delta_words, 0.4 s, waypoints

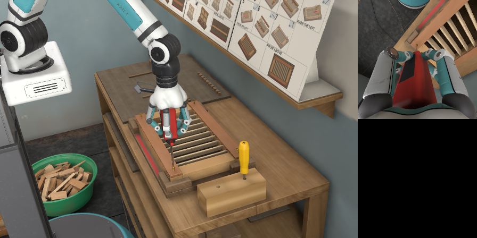R -76 670 1094, -2 100 1, 98 2 18, 39, tips 0 -29 146, 25 -8 146, 15 22 145, -15 22 145, -26 -8 145. Base. Camera 882, -4 50 86, 100 8 0

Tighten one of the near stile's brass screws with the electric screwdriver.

R down 5 close 14t500530481i460510470m486470480r516466475l536510474 B500500500
